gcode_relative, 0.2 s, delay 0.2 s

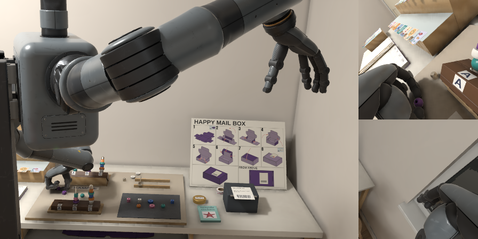R 498 -346 607, 0 0 -100, 100 0 0, 96, tips 17 -13 122, 29 106 123, 6 107 125, -18 107 121. L 112 511 11, 2 0 -100, 86 -51 1, 5, tips 17 -30 108, 25 -60 109, 6 -44 75, -13 -40 67. Base. Camera -92 -1062 782, 40 87 -28, 91 -40 5

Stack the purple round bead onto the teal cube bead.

T2 G91 G1 X-0.1 Y-1.0 Z2.4 A0.0 B0.0 C0.0 S0.0
T2 M100 (thumb) 0.8 -5.8 -1.9
T2 M100 (index) -0.1 4.2 -1.7
T2 M100 (middle) 0.0 0.0 -3.1
T2 M100 (ring) 0.1 0.1 -2.5
